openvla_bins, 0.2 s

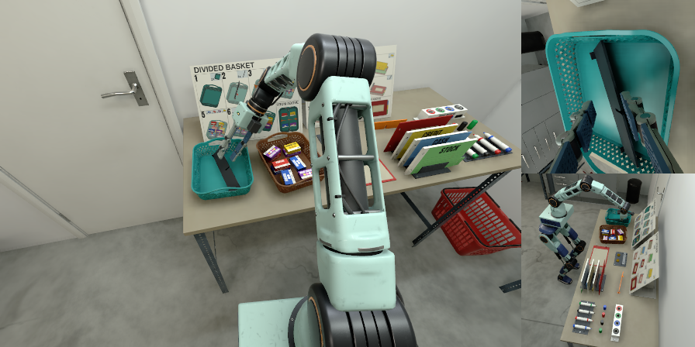R -113 -70 786, -53 72 45, 74 14 65, 40. Base. Camera 615, 0 -66 -75

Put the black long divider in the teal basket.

129 132 133 123 116 134 74 128 128 128
